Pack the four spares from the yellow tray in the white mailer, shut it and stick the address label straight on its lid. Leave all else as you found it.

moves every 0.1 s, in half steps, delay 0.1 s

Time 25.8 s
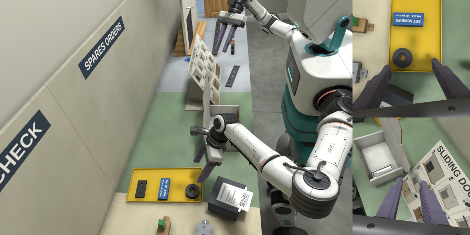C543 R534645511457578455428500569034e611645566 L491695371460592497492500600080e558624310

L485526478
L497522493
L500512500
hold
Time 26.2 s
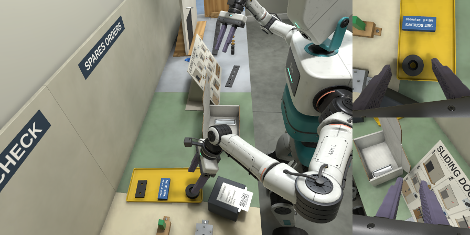C543 R534645511457578455428500569034e611645566 L488700367460591496491500600080e558626309

hold
hold
L496506500
L491516499
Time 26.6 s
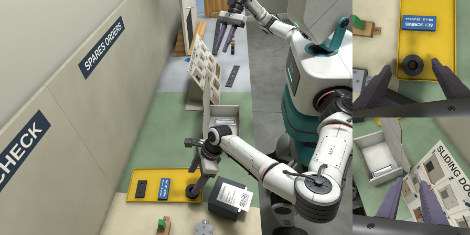C543 R534645511457578455428500569034e611645566 L488701367460591496491500600080e558626310

L489532500
L489546500
L491552499
L494550500
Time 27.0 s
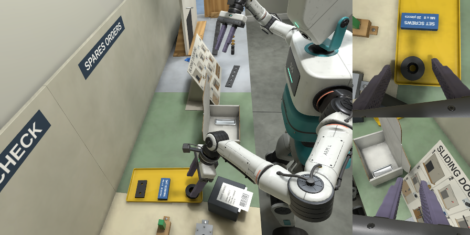C543 R534645511457578455428500569034e611645566 L486709367460591496491500600080e556628311

L496542500
L498532501
L500522500
L502514499
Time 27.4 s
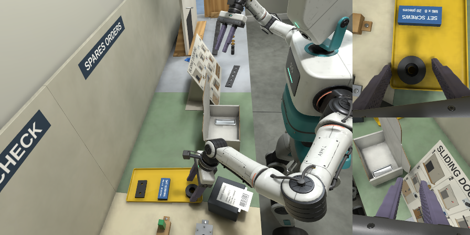C543 R534645511457578455428500569034e611645566 L485717367460591496491500600080e554631312

hold
hold
L500500500500500500472
hold
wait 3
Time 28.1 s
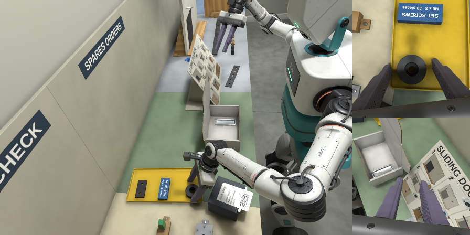C543 R534645511457578455428500569034e611645566 L485718367460591496491500600080e554632312

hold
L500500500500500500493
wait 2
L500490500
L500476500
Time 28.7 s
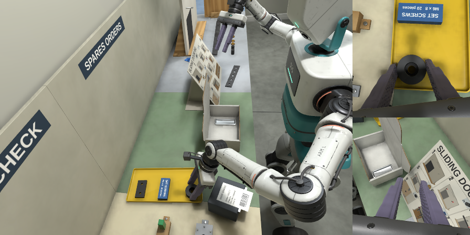C543 R534645511457578455428500569034e611645566 L485718367460591496491500600056e554632312

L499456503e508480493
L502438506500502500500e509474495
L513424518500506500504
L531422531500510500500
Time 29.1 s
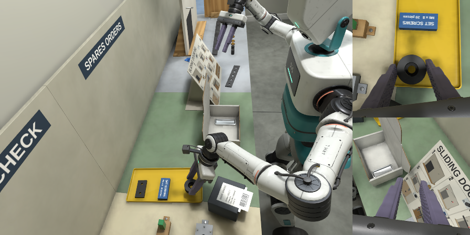C543 R534645511457578455428500569034e610645566 L486705369459591497493500600058e556627311

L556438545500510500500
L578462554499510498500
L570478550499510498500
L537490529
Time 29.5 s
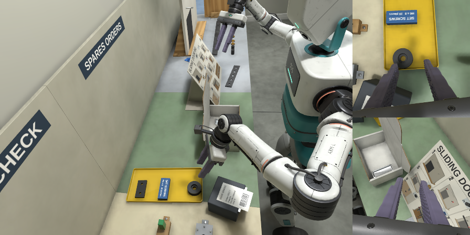C543 R534645511457578455428500569034e610645566 L498695378459591500500500600051e557625311

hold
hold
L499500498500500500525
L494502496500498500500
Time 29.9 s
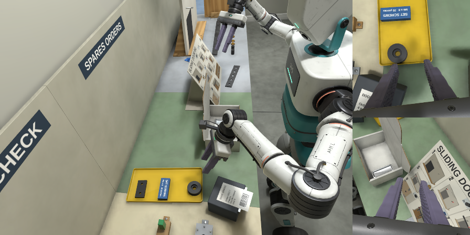C543 R534645511457578455428500569034e610645566 L501694380459591500501500600051e556624311

L487506488500496500500
L474516478500492500500
L463524469500488500500
L460528468500488500500
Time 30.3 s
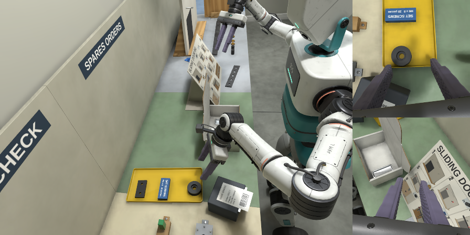C543 R534645511457578455428500569034e610645566 L497697377459591498497500600076e557625311

L465530470500490500500
L477522479
L487514488501498502500
L493506494
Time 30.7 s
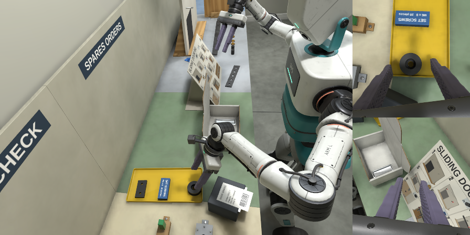C543 R534645511457578455428500569034e610645566 L491702372460591496491500600076e556627311

hold
hold
hold
L496506500
L491516499
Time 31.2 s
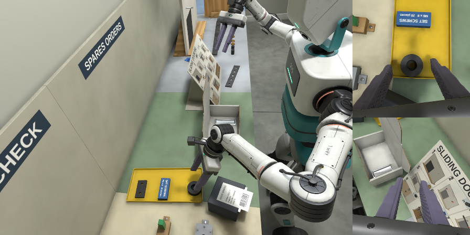C543 R534645511457578455428500569034e610645566 L490703371459591496490500600076e556628311

L489532500
L489546500
L491552499
L496550500500500500500e487510511
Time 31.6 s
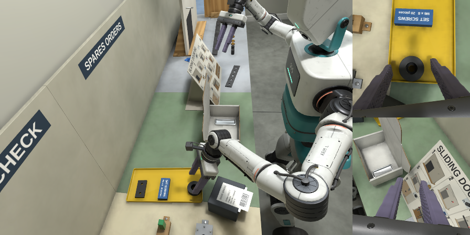C543 R534645511457578455428500569034e610645566 L487712371459591496490500600076e554631312

L498542501
L498532501
L500522500
L500512500
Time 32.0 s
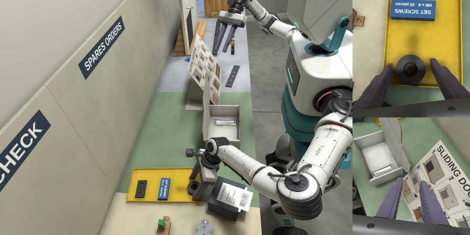C543 R534645511457578455428500569034e611645566 L487719371459591496490500600076e553632314

L500506500
hold
hold
L500500500500500500476
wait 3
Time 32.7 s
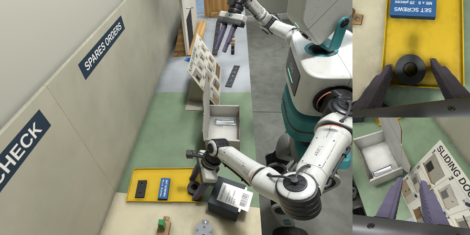C543 R534645511457578455428500569034e611645566 L487720371459591496490500600076e552633314

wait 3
L500500500500500500494
hold
hold
L500490500
L500476500
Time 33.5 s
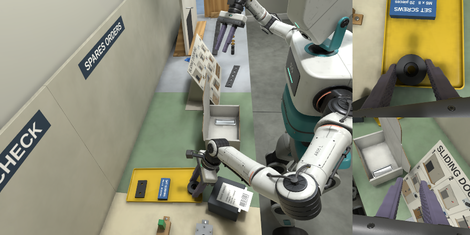C543 R534645511457578455428500569034e611645566 L487720371459591496490500600056e552632314

L500456500
L501440502500502500500
L509422512500506500500
L526416522499510498500e511472494
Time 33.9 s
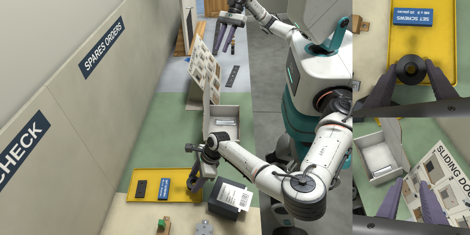C543 R534645511457578455428500569034e611645566 L487710371459591497492500600056e554630312

L551432534499510498500e511472494
L573454545500510500500
L583470556500510500500
L580476566499512498500
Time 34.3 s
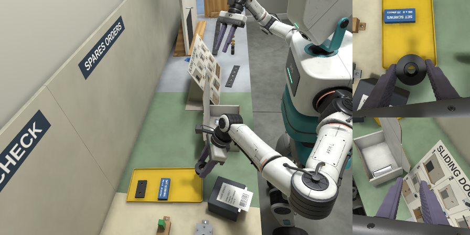C543 R534645511457578455428500569034e610645566 L500696380459591500499500600056e556625311

L573478575499512498500
L565480582500510500500e451470553
L557480588502510499500
L548480593501512497500
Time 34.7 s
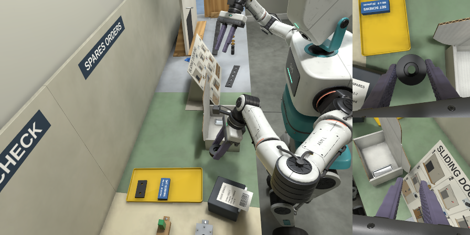C543 R534645511457578455428500569034e610645566 L516691399459591503509500600056e546619322

L537484599499512498500
L528488603500510500500e445476604
L517494602502508499500e456480600
L508502595502508499500e467490594
